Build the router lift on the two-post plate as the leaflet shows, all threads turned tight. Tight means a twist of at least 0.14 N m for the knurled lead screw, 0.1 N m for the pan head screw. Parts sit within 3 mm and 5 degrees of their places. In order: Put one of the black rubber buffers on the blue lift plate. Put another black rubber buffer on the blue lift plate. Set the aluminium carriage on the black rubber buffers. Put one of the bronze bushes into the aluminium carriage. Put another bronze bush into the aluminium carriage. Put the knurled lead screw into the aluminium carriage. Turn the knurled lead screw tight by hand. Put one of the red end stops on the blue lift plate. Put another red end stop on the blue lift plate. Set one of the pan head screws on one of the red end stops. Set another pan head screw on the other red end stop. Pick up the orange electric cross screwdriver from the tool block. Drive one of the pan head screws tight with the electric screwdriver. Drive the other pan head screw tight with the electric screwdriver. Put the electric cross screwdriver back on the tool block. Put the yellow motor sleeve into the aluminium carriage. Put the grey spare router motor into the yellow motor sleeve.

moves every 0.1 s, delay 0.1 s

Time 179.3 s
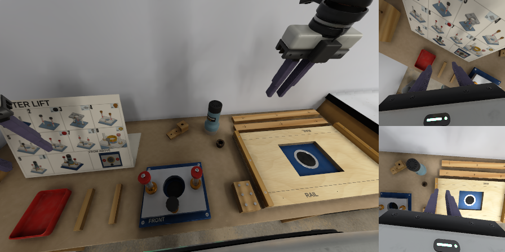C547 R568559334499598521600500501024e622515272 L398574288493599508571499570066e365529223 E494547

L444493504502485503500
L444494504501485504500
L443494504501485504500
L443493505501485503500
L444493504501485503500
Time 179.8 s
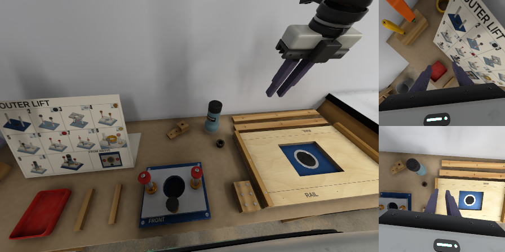C547 R568559334500598521600500501024e622515272 L365570290487599507546499589066e364534217 E494547

L444493504501485504500
L444493504501485505500
L444493505501485504500e502489511
L444492505501485504500e502486514
L443491504501484505500e503485519
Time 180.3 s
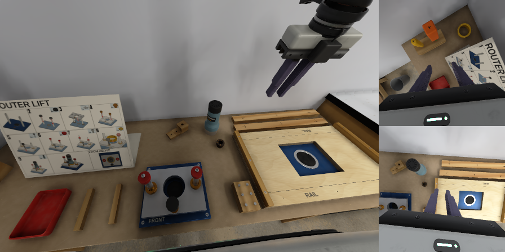C547 R568559334500598521600500501024e622515272 L338567291482598504522500598066e365532220 E494547

L443493504501485505500e504484524
L446494504501486504500e506483529
L452497504500487504500e509484531
L458501504500489504500
L471506503500493504500
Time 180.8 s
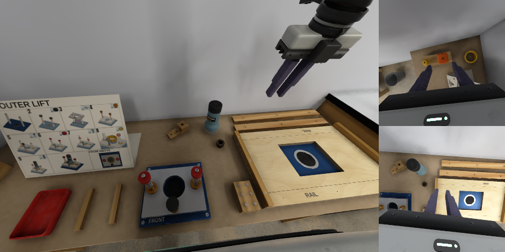C547 R568559334500598521600500501024e622515272 L308565292477597499494500600066e369522237 E494547

L485512503500496503500
L493509502
hold
hold
L500500501
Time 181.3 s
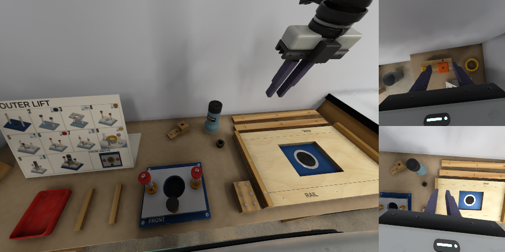C547 R568559334500598521600500501024e622515272 L304568293475597498490500600066e370523240 E494547

hold
hold
hold
L500505500
L500511501500501500500
L500520501500502500500
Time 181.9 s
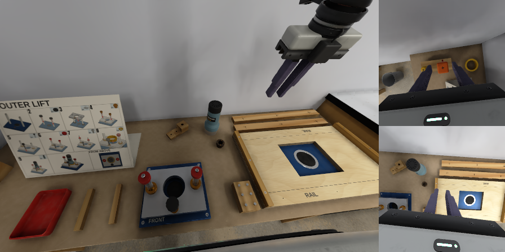C547 R568559334500598521600500501024e622515272 L304570293474597498490500600066e369524239 E494547

L500527501500502500500
L500530501
L500531501
L501530500
L500530499500500500500
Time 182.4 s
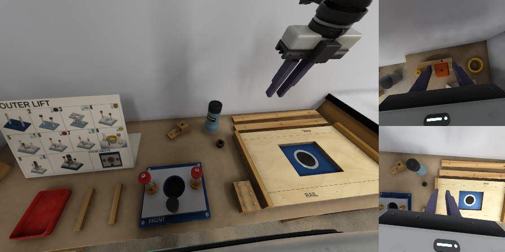C547 R568559334500598521600500501024e622515272 L304584293474597498493500600066e367529236 E494547

L500530500
L500529500
L500522500
L500514500
L501506500
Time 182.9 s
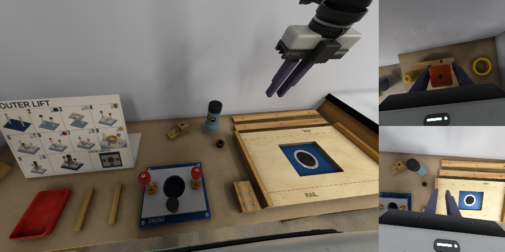C547 R568559334500598521600500501024e622515272 L304600293474597498493500600066e366534234 E494547

L501502500
L500500500
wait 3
L500500500500500500460
L500500500500500500460
L500500500500500500460
hold
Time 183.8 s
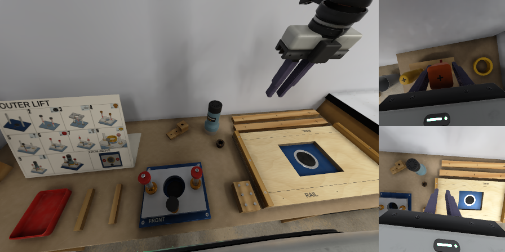C547 R568559334500598521600500501024e622515272 L304601293474597498493500600066e366535234 E494547

L500500500500500500460
L500500500500500500490
L500496501500500500490
L500489501500500500490e501493502
L500475501
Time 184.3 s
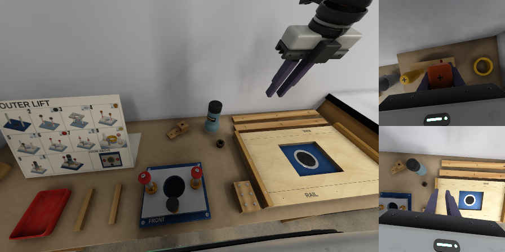C547 R568559334500598521600500501024e622515272 L304600293474597498493500600042e366534234 E494547

L500460500
L505453500500502500500
L513453500500505500500
L526463499500510500500
L539478497500516500500
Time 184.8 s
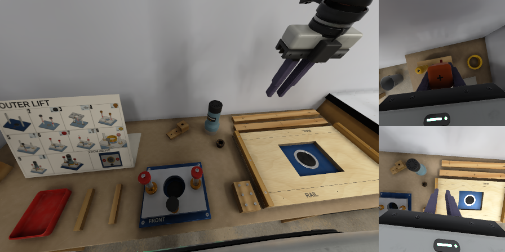C547 R568559334500598521600500501024e622515272 L308578293474597500498500600042e367528233 E494547

L548489497500520500500
L551492498499521500500
L553493498499521499500
L554493498499521499500
L554493498500521499500
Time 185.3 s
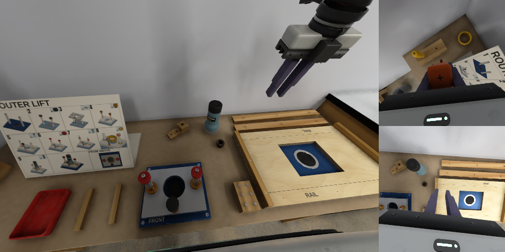C547 R568559334500598521600500501024e622515272 L334572292474596509535500594042e364534218 E494547

L554493498500522498500
L554493498499522498500
L554492498499522499500
L554493498499522499500
L555493498499521499500
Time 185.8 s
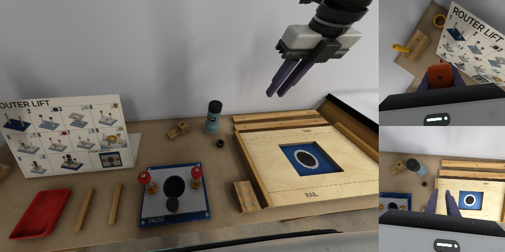C547 R568559334500598521600500501024e622515272 L363568291480596518569501572042e364537213 E494547

L555493497499521499500
L555493497499522499500
L555493497500522499500
Re500501500 L555493497500522499500e501486511
L555492497499522499500
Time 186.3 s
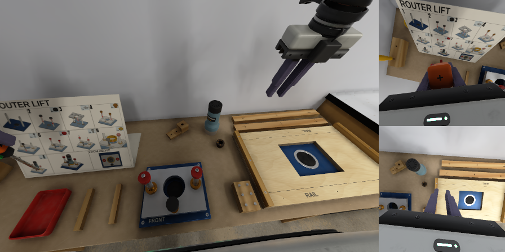C547 R568559334500598521600500501024e622515272 L395564289489596525593501536042e364532217 E494547

L556491497499522499500
L556493497499522499500
L555493497499522498500
L556493496499522498500
L556493496500522499500e511473525
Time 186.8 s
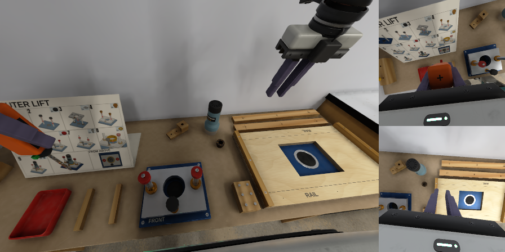C547 R568559334500598521600500501024e622515272 L424560288500597526600501496042e367521229 E494547

L556492497500522499500e514471526
L555492496499522499500e517473529
L555492496499521498500e520475530
L556492496499521498500e523475531
L555494496499521499500e526476531
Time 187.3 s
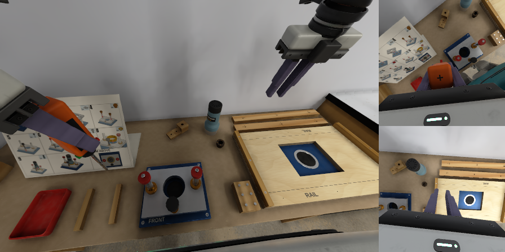C547 R568559334500598521600500501024e622515272 L453556286510597524590501457042e378506245 E494547

L552500496499520499500
L541506496499516498500
L523512498500509498500
L509512499
L502506499
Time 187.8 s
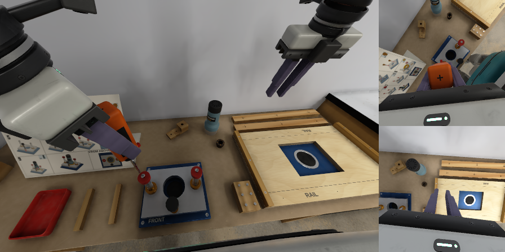C547 R568559334500598521600500501024e622515272 L470559284515597521578501437042e386501255 E494547

hold
hold
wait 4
L501501499
L501503498
L501505498
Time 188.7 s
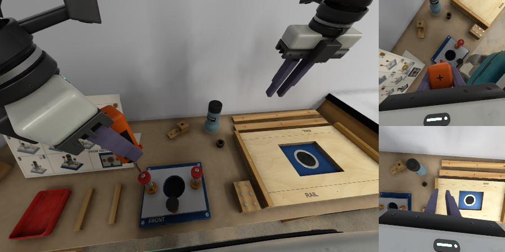C547 R568559334500598521600500501024e622515272 L470560284516597521578500437042e386501256 E494547

L501505499
L501505500
L501506499
hold
hold
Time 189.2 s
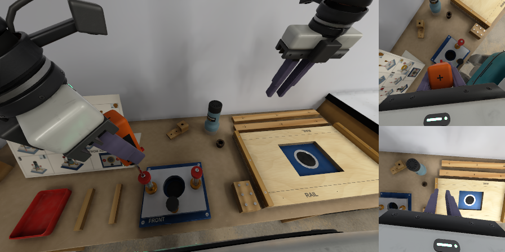C547 R568559334500598521600500501024e622515272 L471562284515596522578501438042e387502257 E494547

L500505500
hold
hold
L500504499
hold
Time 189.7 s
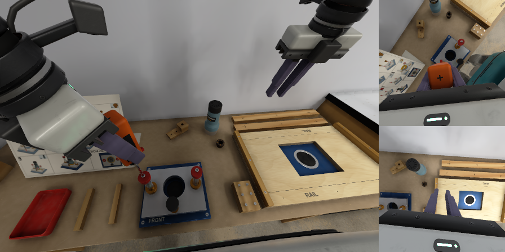C547 R568559334500598521600500501024e622515272 L471562284516596521578501438042e386502256 E494547

hold
L500505499
hold
hold
hold
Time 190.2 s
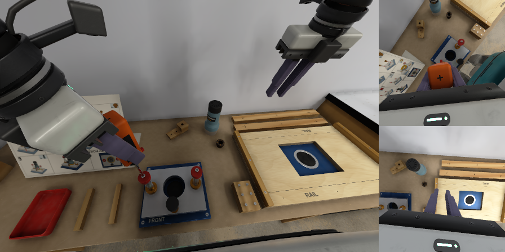C547 R568559334500598521600500501024e622515272 L471562284516596522578501438042e386502256 E494547

hold
L500505499
hold
hold
L500505500
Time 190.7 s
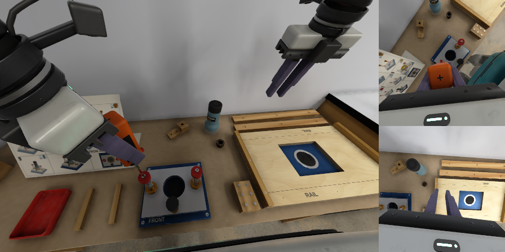C547 R568559334500598521600500501024e622515272 L471562284516596522578501438042e386502256 E494547

hold
hold
L500505499
hold
hold
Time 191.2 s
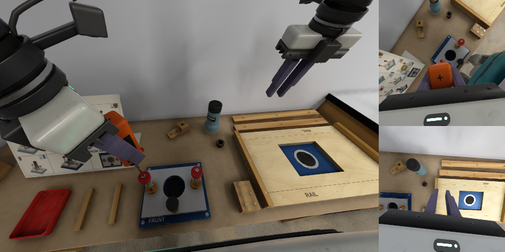C547 R568559334500598521600500501024e622515272 L471562284516596521578501438042e386502256 E494547

hold
hold
L500505499
hold
hold
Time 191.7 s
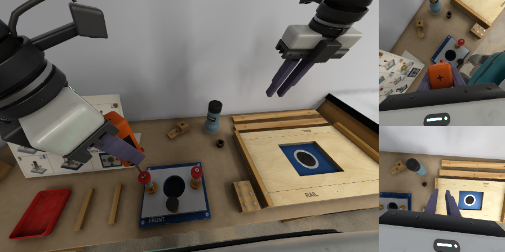C547 R568559334500598521600500501024e622515272 L471563284516596521578501438042e386502256 E494547

hold
L500505499
hold
L501505499
hold
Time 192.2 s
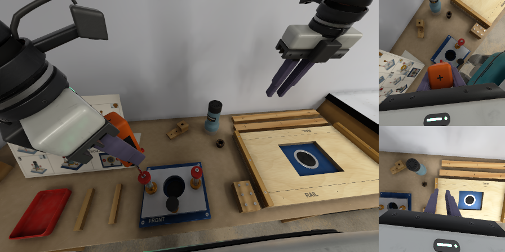C547 R568559334500598521600500501024e622515272 L471563284516596522578501438042e386502256 E494547

hold
L500505499
hold
hold
hold
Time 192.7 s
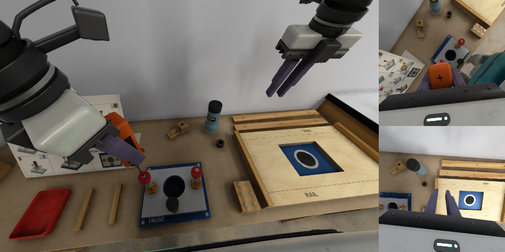C547 R568559334500598521600500501024e622515272 L471563284516596522578501438042e386502257 E494547

L500505499
hold
hold
L500505499
hold
